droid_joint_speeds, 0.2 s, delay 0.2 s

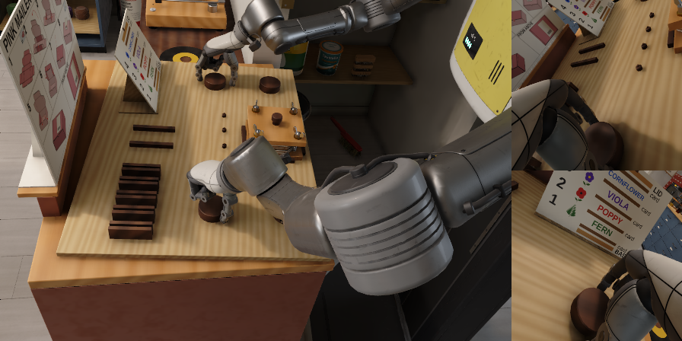R joints 8 48 -27 107 18 -64 50, 585 -404 31, 0 0 -100, 98 -18 0, 50, tips 11 6 134, 16 96 135, 7 47 80, -11 43 71. L joints 70 45 -111 105 13 -30 82, 575 63 32, 0 0 -100, -71 71 0, 37, tips 12 -12 134, 18 -81 135, 7 -49 67, -11 -46 60. Torso joints 821. Base. Camera 580 687 735, -10 -72 -69, -99 3 11

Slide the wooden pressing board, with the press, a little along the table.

[0.02, -0.01, -0.02, 0.00, -0.01, -0.03, 0.00, 0.60, 0.005, 0.027, 0.000, 0.000, -0.034, 0.000, 0.000, 0.000, 0.000, 0.000, 0.000, 0.000, 0.02, -0.01, -0.01, -0.04, 0.03, 0.03, -0.02, 0.79, -0.005, -0.004, 0.000, 0.003, 0.008, -0.003, 0.000, 0.000, 0.000, 0.000, 0.000, 0.000, 0.000, 0.000, 0.000, 0.00]
